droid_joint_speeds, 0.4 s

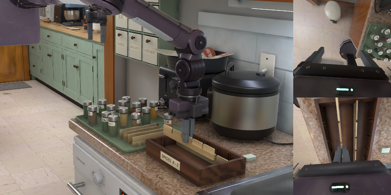R joints 93 78 -122 82 -61 5 7, 407 -532 88, 0 0 -100, 100 -4 0, 3. L joints 124 41 -126 98 -74 23 142, 510 241 291, 0 0 -100, 0 -100 0, 110. Torso joints 932. Base. Camera -370 -1468 527, 54 80 -25, 83 -55 1

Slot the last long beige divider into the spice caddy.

[-0.03, -0.01, 0.00, -0.01, 0.03, 0.00, 0.00, 1.00, 0.00, 0.00, 0.00, 0.00, 0.00, 0.00, 0.00, 0.00, 0.000, 0.000, 0.000, 0.000]
